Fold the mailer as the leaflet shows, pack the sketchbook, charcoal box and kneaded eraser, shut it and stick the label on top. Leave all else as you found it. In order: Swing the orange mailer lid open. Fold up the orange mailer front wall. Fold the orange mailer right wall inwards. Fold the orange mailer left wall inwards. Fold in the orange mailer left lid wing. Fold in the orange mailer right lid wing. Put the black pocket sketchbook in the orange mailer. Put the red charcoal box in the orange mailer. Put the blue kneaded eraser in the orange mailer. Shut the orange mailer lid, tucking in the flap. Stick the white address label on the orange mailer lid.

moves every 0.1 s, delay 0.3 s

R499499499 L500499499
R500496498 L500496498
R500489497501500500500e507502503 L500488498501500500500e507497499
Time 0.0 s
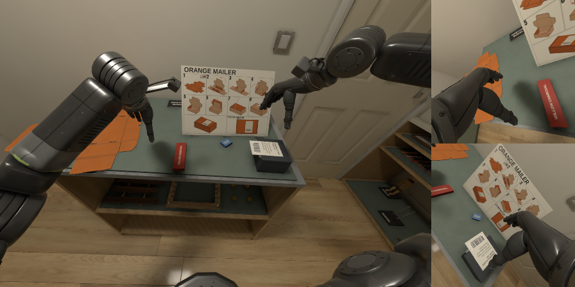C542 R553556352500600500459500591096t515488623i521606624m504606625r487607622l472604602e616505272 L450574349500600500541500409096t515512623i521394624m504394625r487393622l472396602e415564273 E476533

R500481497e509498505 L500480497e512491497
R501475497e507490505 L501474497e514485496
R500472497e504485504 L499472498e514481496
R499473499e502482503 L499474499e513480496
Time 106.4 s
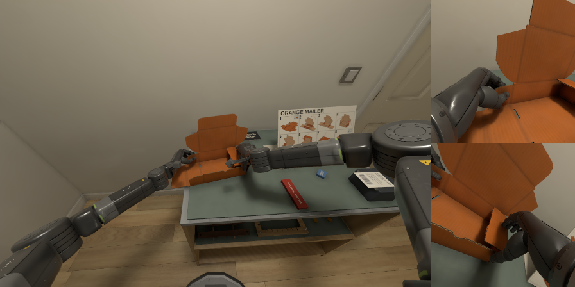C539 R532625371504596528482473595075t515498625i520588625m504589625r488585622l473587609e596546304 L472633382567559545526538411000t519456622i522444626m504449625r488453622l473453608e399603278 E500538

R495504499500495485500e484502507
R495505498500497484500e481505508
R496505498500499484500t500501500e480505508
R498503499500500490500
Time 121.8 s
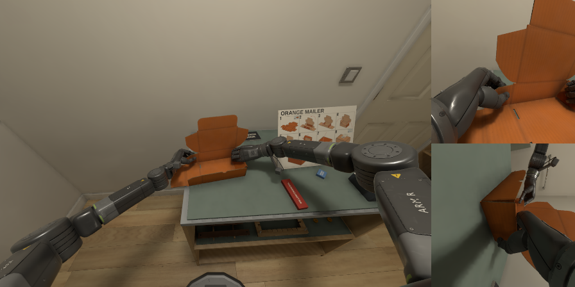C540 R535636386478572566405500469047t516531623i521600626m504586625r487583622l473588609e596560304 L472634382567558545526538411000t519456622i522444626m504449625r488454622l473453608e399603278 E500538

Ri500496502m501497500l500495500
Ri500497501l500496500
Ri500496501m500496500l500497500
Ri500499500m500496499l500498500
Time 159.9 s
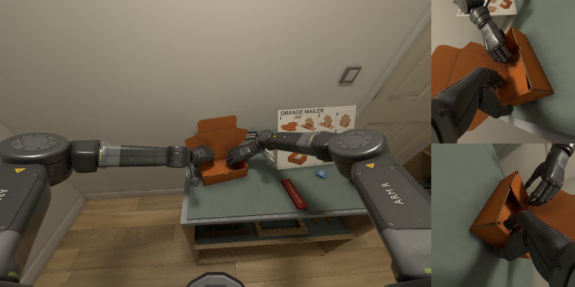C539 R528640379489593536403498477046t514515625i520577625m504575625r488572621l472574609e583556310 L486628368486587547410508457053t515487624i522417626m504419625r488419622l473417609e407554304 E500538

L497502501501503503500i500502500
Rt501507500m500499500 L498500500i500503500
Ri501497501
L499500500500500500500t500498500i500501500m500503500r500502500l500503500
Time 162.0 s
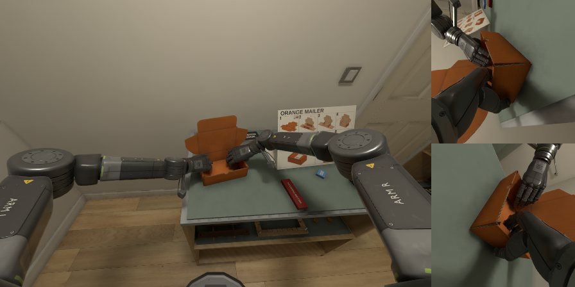C539 R528640379489593536403498477046t514516624i520577625m504575625r488572621l472574609e583556310 L482636371487572568402500482034t515470625i521416626m504427626r487438622l473440609e403564302 E500538

Lt503476489i500513498m501510497
Lt503479491i500510498m501511497r501504499l500502500
Lt503476489i500512498m500512497
Lt504472486i500514497r500504499
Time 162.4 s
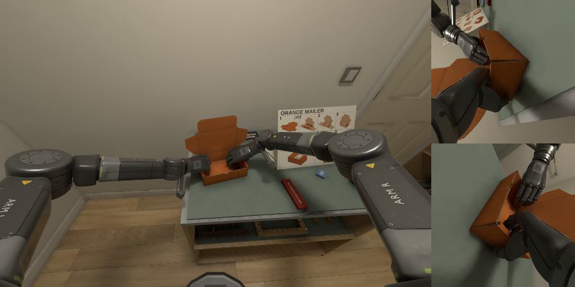C539 R528640379489593536403498477046t514515624i520577625m504575625r488572621l472574609e584556310 L481637371486572568402499481018t515461622i521426625m504431624r487428621l473426609e403564301 E500538

Lm500512496r500503500
Lt504470485i500515497m501513496l500502500
Lr500502500
Lr500503500
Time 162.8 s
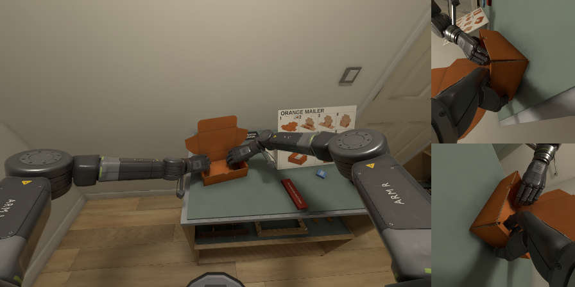C539 R528640379489593536403498477046t515515625i520577625m504575625r488572621l472574609e584556310 L481636371486572568402499481017t515461622i521427625m504432625r488432620l473428609e403564301 E500538

hold
hold
Lt503471485r500498501
hold
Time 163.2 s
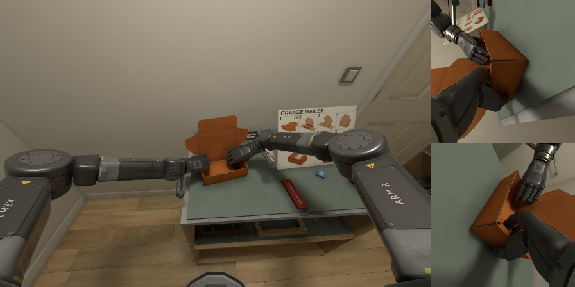C539 R528640379489593536403498477046t515515625i520577625m504575625r488572621l472574609e584556310 L481636371486572568402499481016t516461622i521427625m504432625r488435620l473430609e403564301 E500538

Li499512497r500497501
hold
hold
Li500509497r500501499
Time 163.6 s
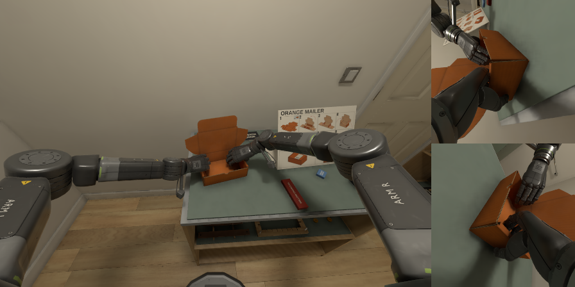C539 R528640379489593536403498477046t515515625i520577625m504575625r488572621l472574609e584556310 L481636371486572568402499481013t516460622i521430625m505434625r488434621l473430609e403564301 E500538

Lt503470485i500511497m500512496r500505498l500503500
Lm500512496
hold
hold
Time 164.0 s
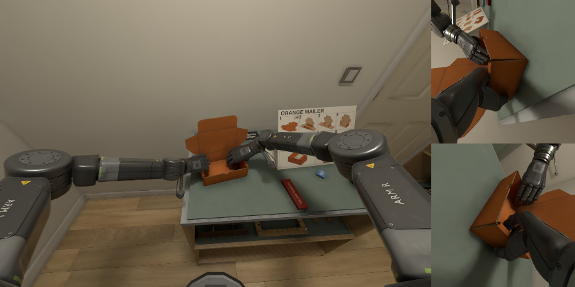C539 R528640379489593536403498477046t515515625i520577625m504575625r488572621l472574609e584556310 L481636371486572568402499481010t515459622i521432624m505435624r488434621l473430609e403564301 E500538

Lt504472485m500511496r500501500l500502500
hold
L505498499r500502500
L503498498
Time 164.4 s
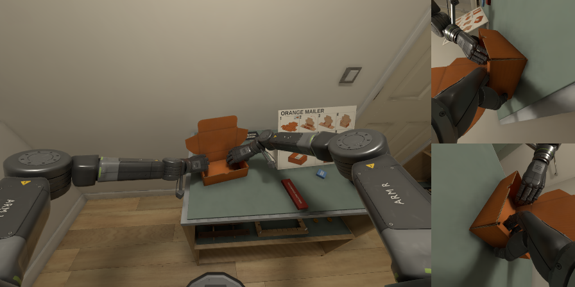C539 R529640379489593536403498477046t515515625i520577625m504575625r488572621l472574609e584556310 L480637371486572568402499481004t515456622i521437623m504438624r488437620l473432609e403564301 E500538

L502498498
L501498498r500503499
Li499508498m501513495l500501500
Lt504473486
hold
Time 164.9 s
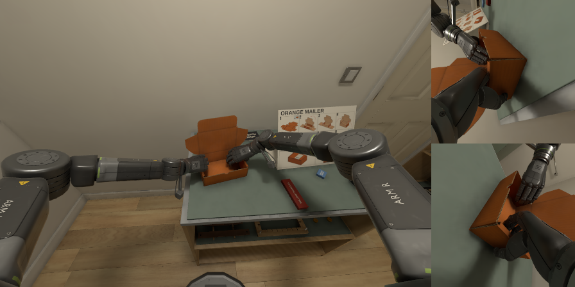C539 R528640379489593536403498477046t515515625i520577625m504575625r488572621l472574609e584556310 L480637370486572568402499481004t515455622i521436623m503438624r488438620l473434609e402564301 E500538

Li500509497m501514494r501504499l499501500
hold
hold
Ri501499500
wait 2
Rt501505499 L501504498503500500500
Rt501506499i501498500 L501509498506500500500
Rm500499500 L500512497505500500500t505472485m501515494r500505498l500501500
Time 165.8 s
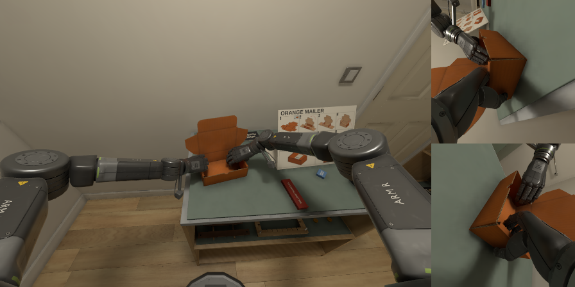C539 R528640379489593536403498477046t515515625i520577625m504575625r488572621l472574609e583556310 L480636370486572568402499481004t514455622i521436624m504438625r488438621l472436609e402564301 E500538

Rt501508499i501497500 L500514497503500501500t506469482i500512496m501512496r500503499
L500516498
L500517498
Rt501506500 L500517498
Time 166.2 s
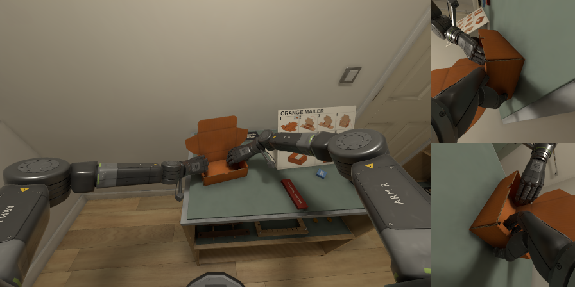C539 R528640379490593536403498477046t514516624i520577625m504575625r488572621l472574609e583556311 L480637371487568572402501481004t514455622i521436624m504438625r488438621l472436609e401568300 E500538

Rt501505500i501498501
Rm500501500
Rt501504500i501499500
Rt501503500 L500515498t505476487i499509497m501509496r500503499
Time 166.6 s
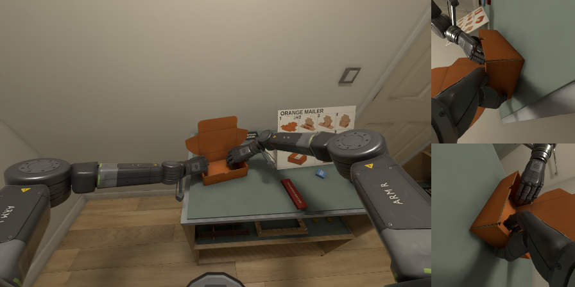C539 R528640380490593536403498477045t514516624i520577625m504574625r488572621l472574609e583557311 L480637371486569571402501480003t513455622i521437624m504437625r488437621l472436609e401569300 E500538

Ri501500500 L500507499t502491497i500503499m500503499r500501500e500504499
Rt501506500i501498501 L500499500t500501500i500499500m500499500r500499500l500499500e499497500
Rt501508499i501497500 L500497500t500501500m500499500r500499500l500498500
Rm500499500 Lt500501500i500499500m500498500r500498500l500497500
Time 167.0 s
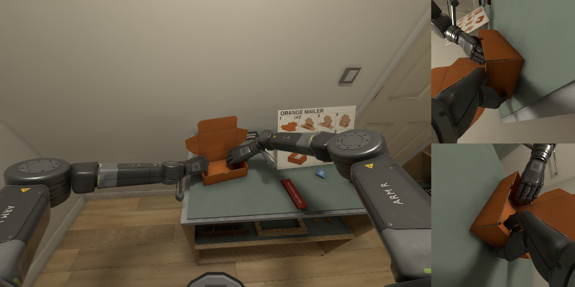C539 R528640379490593536403498477046t514515624i520577625m504575625r488572621l472574609e583556311 L480637371486569571402501480004t513456622i521436624m504437625r487437621l472436609e401568300 E500538

Rt501506499i501497500 Lt500501500i500498500m500498500r500497500l500497500
Rt501505500 L500497500t500508500i500493501m500495500r500494500l500495500
Ri501498501 L501488498t501522501i500487501m500490500r500489500l500490500
Rt501504500m500501500 L501477496t501522501i500485501m500489500r500488500l500489500
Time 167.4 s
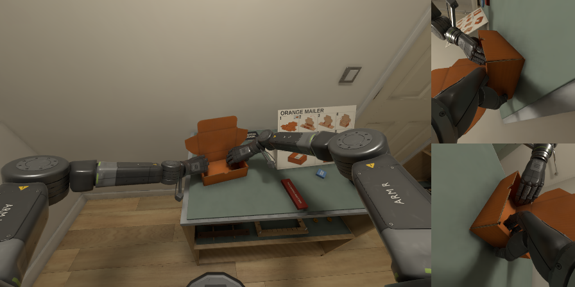C539 R528640379490593536403498477045t514516624i520578625m504575625r488572621l472574609e583556310 L479636370486568572402500481009t513458623i521434624m504435626r488435621l472434609e401567299 E500538

L501472495i500491501m500494500r500493500
Rt501503500i501499500 L501472494t501506500i500497500r500499500
Rt501502500 L501472494i500502500
Ri501500500 L501473495500499499500i500503500
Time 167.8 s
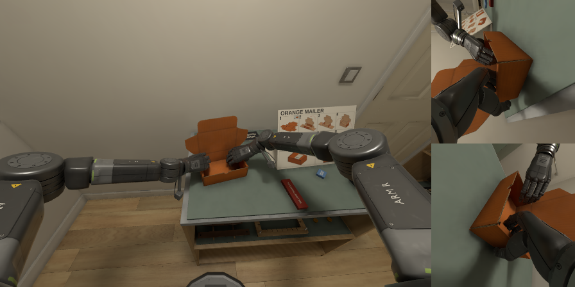C539 R528640379490593536403498477045t514516625i520577625m504575625r488572621l472574609e583556310 L480630369486567573402500481042t514479624i521420625m504424626r487423621l472423609e400564299 E500538

Rt501505499i501498500 L502479493497495496500t500501500i500504500
Rt501507499m500499500 L502485491495489492500e497496498
Ri501497500 L501488491494487489500i500502500
Rt501508499 L500488492493486489500
